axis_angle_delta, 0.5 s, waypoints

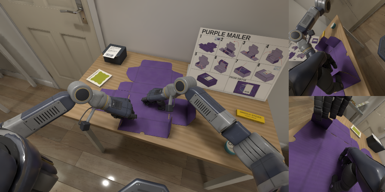R 505 54 779, 1 1 -100, 18 98 1, 30, tips 15 16 107, 16 78 108, 6 44 74, -10 40 66, -22 39 59. L 387 158 836, 22 -5 -98, -10 99 -7, 12, tips 17 -26 106, 18 -62 108, 6 -44 74, -9 -40 66, -21 -39 59. Base. Head 12 52. Camera 102 15 1386, 60 13 -79, 21 -98 0

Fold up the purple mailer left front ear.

right position: -0.2 -0.1 -1.7; rotation: -0.46 0.88 -0.11 0.7; gripper: 3.1; thumb: 0.3 -0.1 0.0; index: -0.1 0.1 0.2; middle: 0.0 0.0 0.0; ring: 0.0 0.0 0.0; little: 0.0 0.0 0.1
left position: -0.7 2.5 -0.1; rotation: 0.48 -0.82 -0.31 6.0; gripper: 0.0; thumb: 0.1 -0.8 0.0; index: 0.1 1.0 0.0; middle: 0.0 0.0 0.0; ring: 0.0 0.0 0.0; little: 0.0 0.0 0.0
base: 0.0 0.0 0.0
